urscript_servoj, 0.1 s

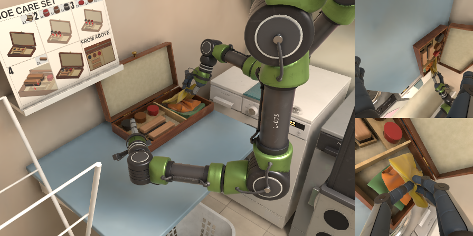R joints 7 20 72 22 -92 14, 678 -237 1004, 63 6 -77, 69 -49 53, 0, tips 0 -8 144, 12 5 147, -12 8 145. L joints 26 -11 97 85 -63 103, 505 213 1031, 45 -54 -71, 69 -29 66, 126, tips 0 103 127, 12 -101 129, -12 -100 130. Torso joints 839. Base. Camera -179 808 1815, 53 -61 -59, -75 -66 -1
servoj([0.1288, 0.3482, 1.2564, 0.3759, -1.6072, 0.2456]) # right
rq_move(255) # right
set_thumb([0.000, -0.008, 0.144]) # right
set_index([0.012, 0.005, 0.147]) # right
set_middle([-0.012, 0.008, 0.145]) # right
servoj([0.4552, -0.1947, 1.6932, 1.4790, -1.0999, 1.7920]) # left
rq_move(0) # left
set_thumb([0.000, 0.103, 0.127]) # left
set_index([0.012, -0.101, 0.129]) # left
set_middle([-0.012, -0.100, 0.130]) # left
set_torso([0.839])
set_base([0.000, 0.000, 0.0000])

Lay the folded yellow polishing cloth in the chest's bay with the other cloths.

servoj([0.1308, 0.3212, 1.2857, 0.3746, -1.6037, 0.2421]) # right
set_thumb([0.000, 0.005, 0.138]) # right
set_index([0.012, -0.009, 0.140]) # right
set_middle([-0.012, 0.000, 0.142]) # right
set_thumb([0.000, 0.103, 0.126]) # left
set_index([0.012, -0.102, 0.128]) # left
set_middle([-0.012, -0.103, 0.128]) # left
set_base([0.000, 0.000, 0.0002])
